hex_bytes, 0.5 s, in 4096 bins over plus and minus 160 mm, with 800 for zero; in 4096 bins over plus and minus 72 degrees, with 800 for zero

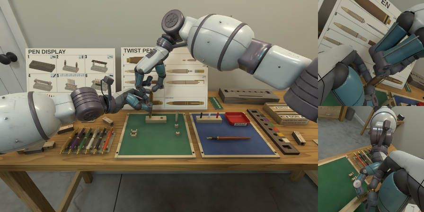R -33 278 540, 1 100 0, -90 1 -43, 0, tips 24 43 133, 27 70 136, 9 54 92. L -28 336 540, 90 42 8, 13 -9 -99, 0, tips 25 -43 133, 27 -71 136, 9 -55 79. Base. Head 0 32. Camera 419, 0 53 84, 100 0 0

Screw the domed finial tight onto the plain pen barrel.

8027E38047FE803C8FFEB80684A7E28087C47DD8018007AE800800800800800800FFF800800800800800800800800800800800800800800
